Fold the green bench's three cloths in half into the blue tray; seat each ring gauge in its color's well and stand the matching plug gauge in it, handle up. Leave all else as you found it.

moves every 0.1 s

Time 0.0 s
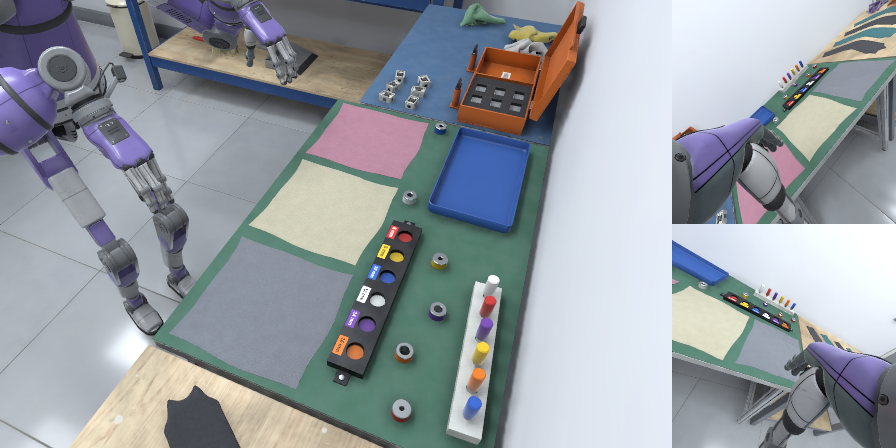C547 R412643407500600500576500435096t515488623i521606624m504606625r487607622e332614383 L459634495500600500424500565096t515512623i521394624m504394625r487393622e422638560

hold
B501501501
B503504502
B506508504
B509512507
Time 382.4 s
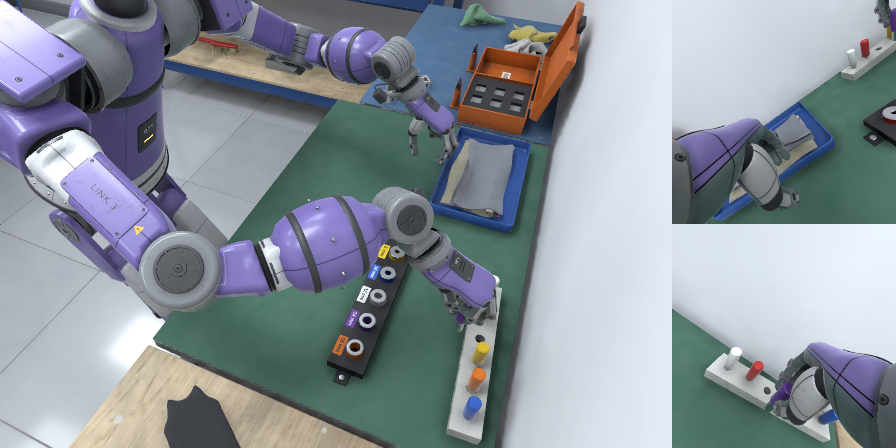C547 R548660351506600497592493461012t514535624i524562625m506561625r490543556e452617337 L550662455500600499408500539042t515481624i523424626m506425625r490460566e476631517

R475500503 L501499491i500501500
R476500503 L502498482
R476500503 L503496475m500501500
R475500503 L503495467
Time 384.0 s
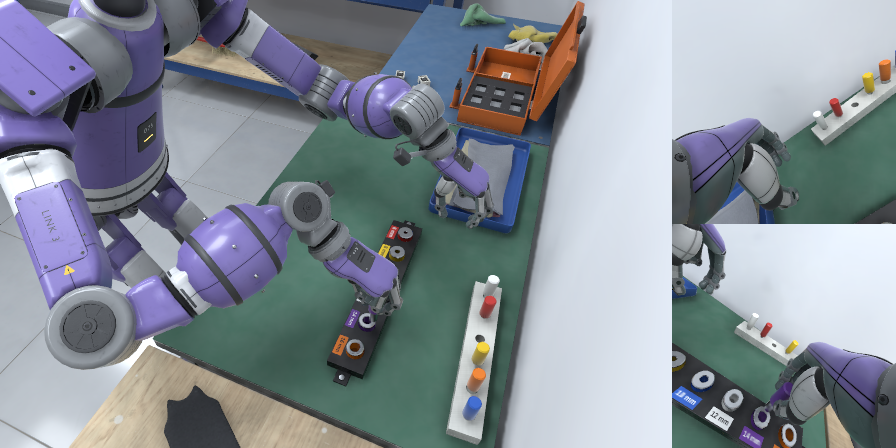C547 R513661356506600497592493461012t515535624i524562625m506561625r490543556e428623322 L557658401503600499408503539038t515480624i524428625m506427625r490460566e493635472

R494501502 L505499466499500498500
R496501501 L504500466499500498500t500499500
R497501501 L505500466499500498500
L504500466
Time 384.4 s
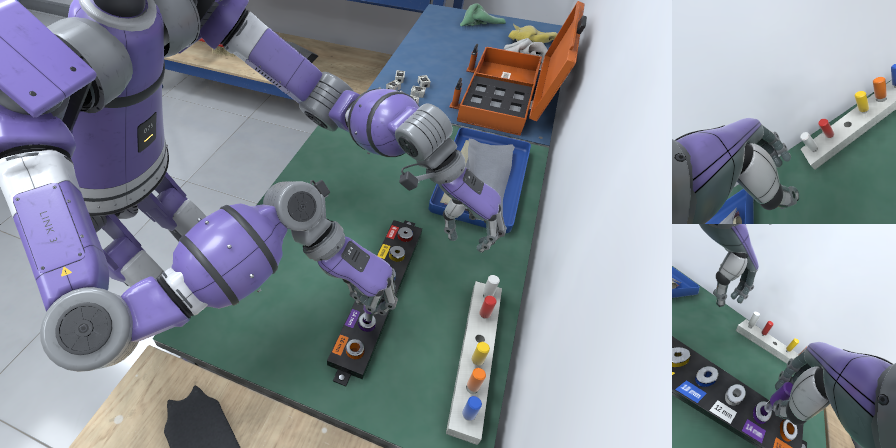C547 R512661357506600497592493461012t515535624i524562625m506561625r490543556e426624322 L559658386505600498408505539037t515479624i524428625m506427625r490460566e494632460

L504500467500500498500i500501500
L504500469
L504500470
L505500471
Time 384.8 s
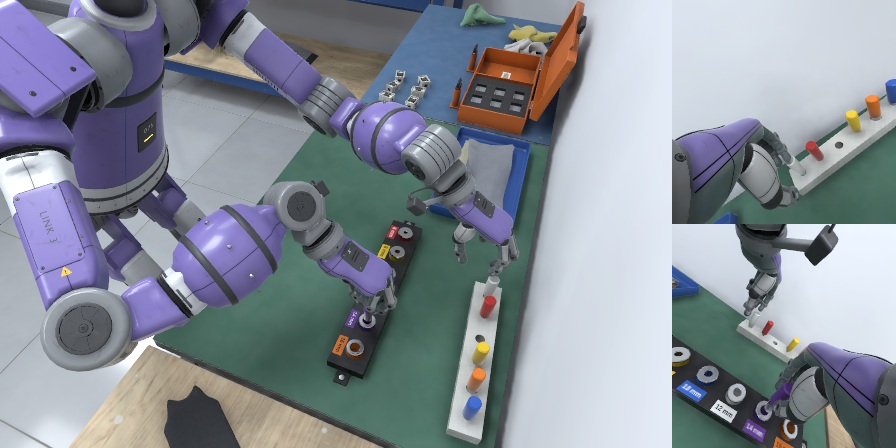C547 R512661357506600497592493461012t515535624i524562625m506561625r490543556e426624322 L561658373506600498408506539036t515479624i524428625m506427625r490460566e495628447

L505501472
L504501474e501483477
L503502477e502483482
L503502482e502484486
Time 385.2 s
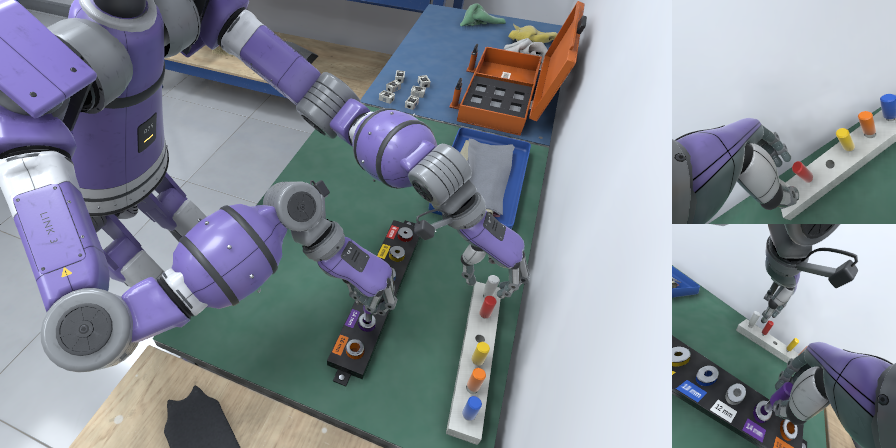C547 R512661357506600497592493461012t515535624i524562625m506561625r490543556e426624322 L562659363506600498408506539036t515479624i524429625m506427625r490460566e495620437

Ri498492497 L503501486e501486488
L503501492e500491493
L502502495e500494496
L501501497e501495499
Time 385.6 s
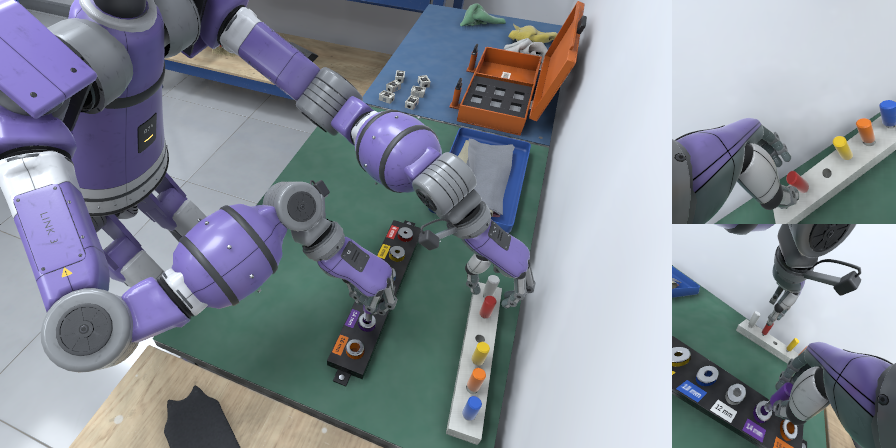C547 R512661357506600497592493461012t515534624i523562625m506561625r490543556e426624322 L563659359506600498408507539036t515479624i524429625m506427625r490460566e496616433

Le501496500
hold
R500500500
L500501500
hold
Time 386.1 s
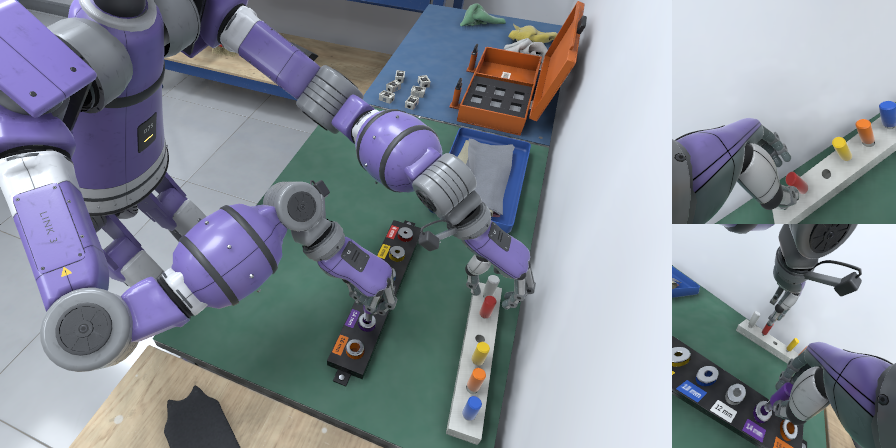C547 R512661357506600497592493461012t515534624i523562625m506561625r490543556e426624322 L563659359506600498408507539036t515479624i524429625m506427625r490460566e496615433

Ri499493498m500495499
hold
hold
hold
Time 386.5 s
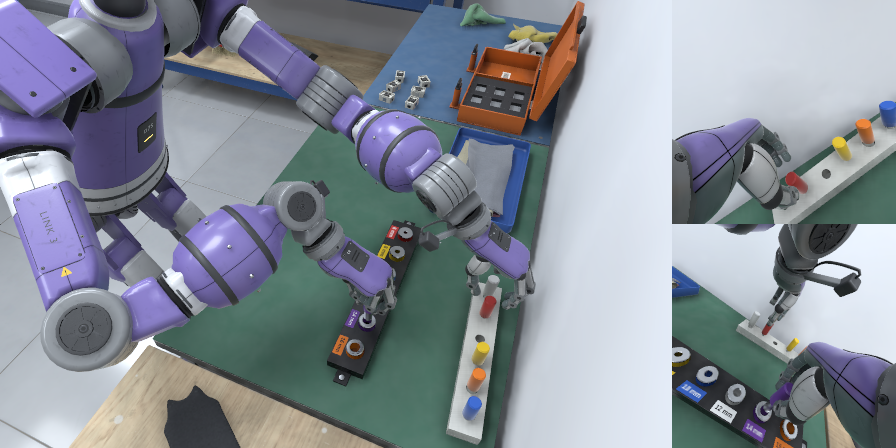C547 R512661357506600497592493461012t515535624i523562625m506561626r490543556e426624322 L563659359506600498408507539036t515479624i524429625m506427625r490460566e496615433

L500502500e502498502
L500504500e503497502
L501506500e501497502
L500508500e500499501
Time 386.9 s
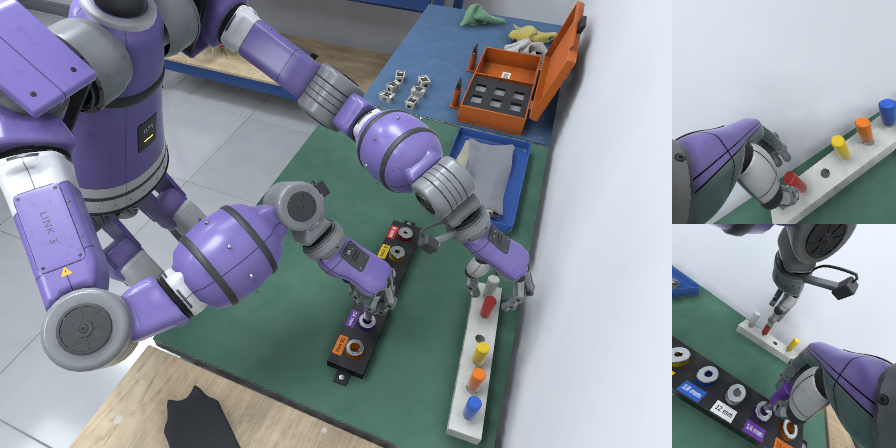C547 R512661357506600497592493461012t515535624i523562625m506561626r490543556e426624322 L563661359506600498408507539036t515479624i524429625m506427625r490460566e497614433

L500509500e500500501
L500510500
L501509500
L500509500e500499500
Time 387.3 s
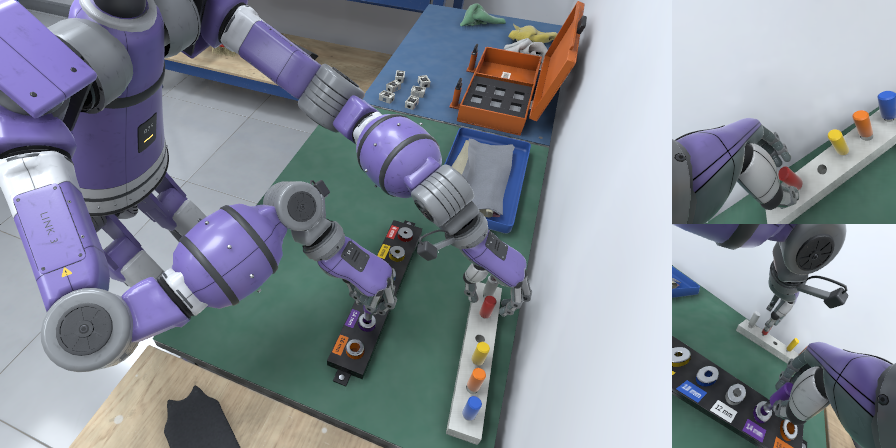C547 R512661357506600497592493461012t515535624i523562625m506561626r490543556e426624322 L563665359506600498408507539036t515479624i524429625m506427625r490460566e496614433

L500510500e500497501
L501509501
L500507500
L499506500t500499500m500501500
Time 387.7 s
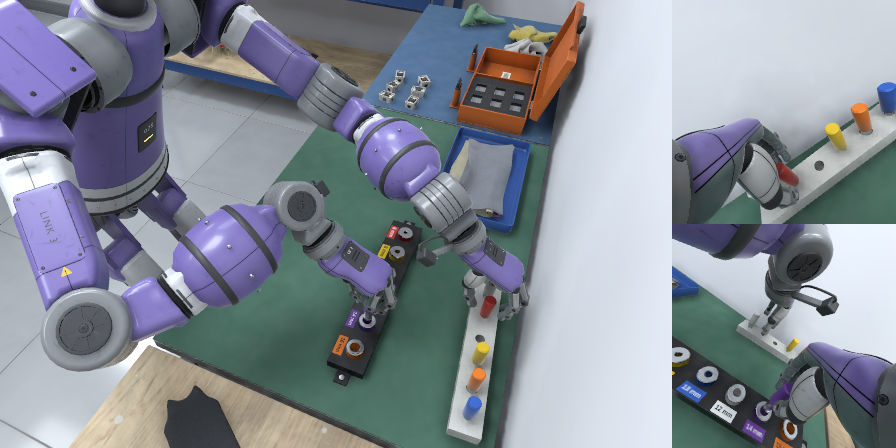C547 R512661357506600497592493461012t515535624i523562625m506561626r490543556e426624322 L563668359506600498408507539036t515479624i524429625m506427625r490460566e496613432

Le502498501
L500501499
hold
hold
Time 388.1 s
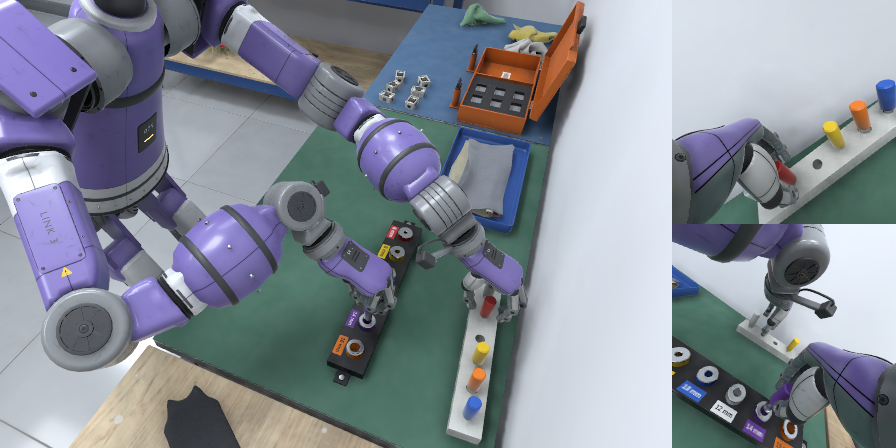C547 R512661357506600497592493461012t515535624i523562625m506561626r490543556e426624322 L563669359506600498408507539035t515478624i524429625m506428625r490460566e496613432

Lt500498500i500502500m500502500
Lt500496500r500500499
Lt500498500r499500500
Lt500496499i500502499m500502499r500500499
Lt500498500i500503500m500502500r500500501
Lt500498500i500501500m500501500r501500500
Lt500494499i500503500m500502500r500500498
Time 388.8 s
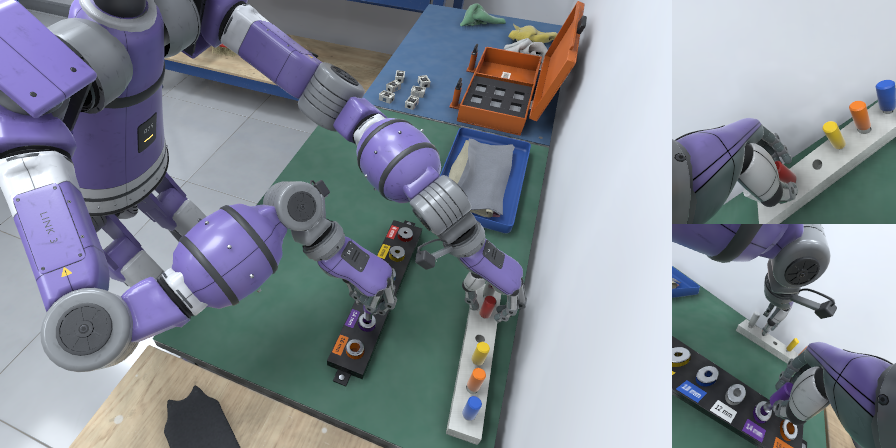C547 R512661357506600497592493461012t515535624i523562625m506561626r490543556e426624322 L563669359506600498408507539026t515473624i524432625m506432625r490460566e496613432

Lt500499500i500501500m501500500r500500499
Lt500496499i500503499m500503499
Lt500501500i500501500m500501500r500500502
Lt500500501r500500501
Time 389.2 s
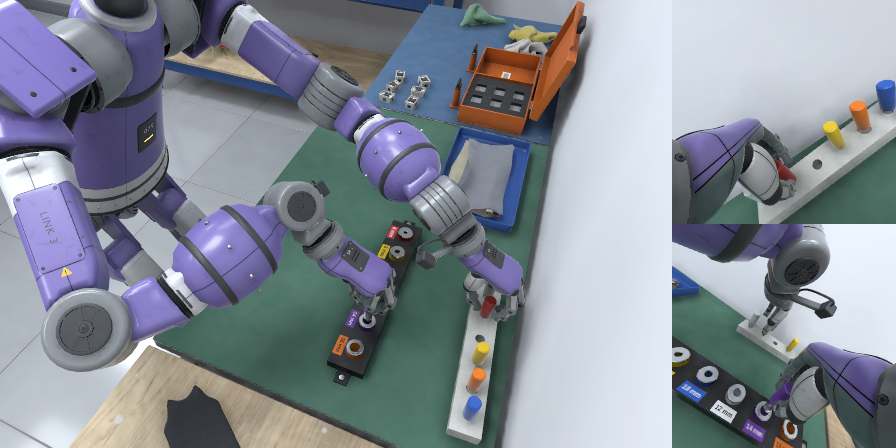C547 R512661357506600497592493461012t515535624i523562625m506561626r490543556e426624322 L563669359506600498408507539021t515470623i524435625m506434624r490460565e496613432

Lt500495499i499502500m500502500r500500499
Lt500501501i500501501m500501501r500500501
Lt500498500i500501500m500501500r500500501
Lt500494499i500503499m500503499r500500498
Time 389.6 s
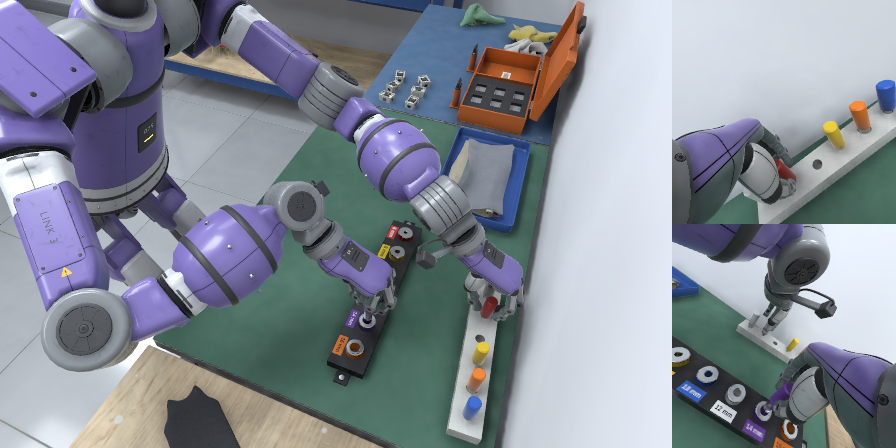C547 R512661357506600497592493461012t515535624i523562625m506561626r490543556e426624322 L563669359506600498408507539019t515469624i524436626m506435625r490460566e496613432

Lt500501500i500501500m500501500r500500499
Lt500498500i500502500m500502500
Lt500493498i500504499m500504499r500500498
Lt501487496i499507498m500507498r500500497
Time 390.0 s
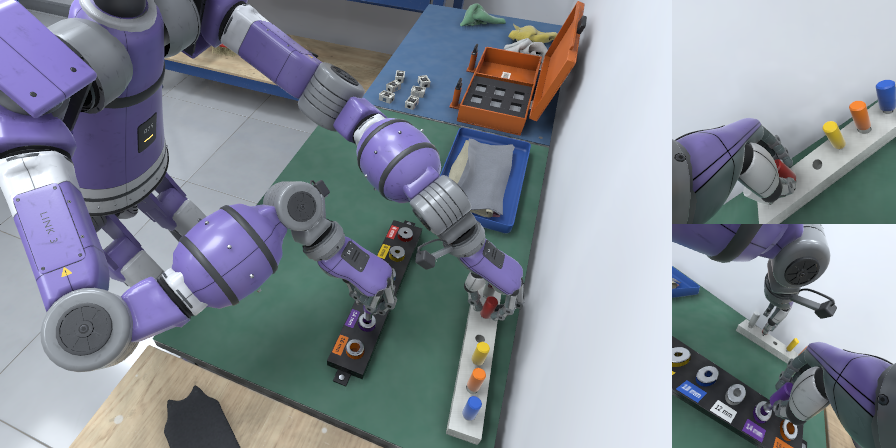C547 R512661357506600497592493461012t515535624i523562625m506561626r490543556e426624322 L563669359506600498408507539014t515467624i523439625m506436625r490460565e496613432

hold
Lr500500497
Lm500507497
Lr500500497
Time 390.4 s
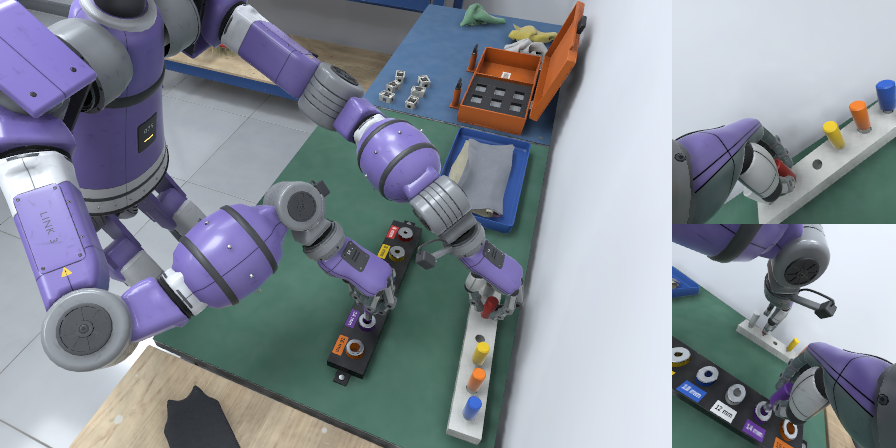C547 R512661357506600497592493461012t515535624i523562625m506561626r490543556e426624322 L563669359506600498408507539012t516465623i523440625m506437625r490460561e496613432

Lr500499497
hold
hold
Lr500499498
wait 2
